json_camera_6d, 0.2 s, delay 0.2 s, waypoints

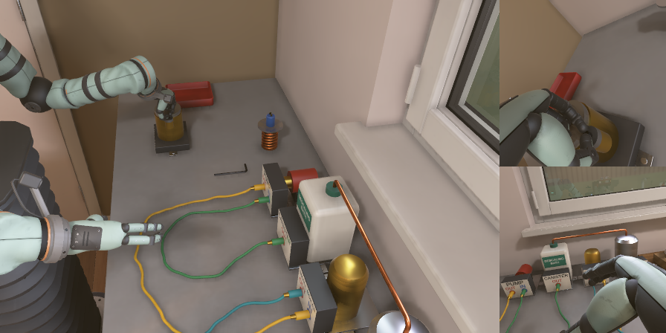R -195 95 682, 21 0 98, 97 15 -20, 81, tips 13 -10 103, 18 89 104, 3 90 105. L -231 -138 1178, -1 78 63, -30 60 -74, 0, tips 14 -31 89, 16 -48 92, 5 -38 53. Base. Camera 751, 1 -78 -63
{"right": {"position": [-0.195, 0.095, 0.682], "rotation": [0.148, -0.988, -0.032, 0.967, 0.152, -0.203], "gripper": 0.081, "thumb": [0.013, -0.010, 0.103], "index": [0.018, 0.089, 0.104], "middle": [0.003, 0.090, 0.105]}, "left": {"position": [-0.231, -0.138, 1.178], "rotation": [0.954, 0.198, -0.227, -0.301, 0.598, -0.743], "gripper": 0.000, "thumb": [0.014, -0.031, 0.089], "index": [0.016, -0.048, 0.092], "middle": [0.005, -0.038, 0.053]}, "base": [0.000, 0.000, 0.000]}

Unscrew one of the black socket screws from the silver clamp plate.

{"right": {"position": [-0.195, 0.095, 0.682], "rotation": [0.148, -0.989, -0.032, 0.967, 0.151, -0.204], "gripper": 0.081, "thumb": [0.013, -0.010, 0.103], "index": [0.018, 0.089, 0.104], "middle": [0.003, 0.090, 0.105]}, "left": {"position": [-0.230, -0.135, 1.179], "rotation": [0.953, 0.201, -0.227, -0.303, 0.598, -0.742], "gripper": 0.003, "thumb": [0.014, -0.028, 0.090], "index": [0.015, -0.050, 0.092], "middle": [0.006, -0.038, 0.053]}, "base": [0.000, -0.001, -0.001]}
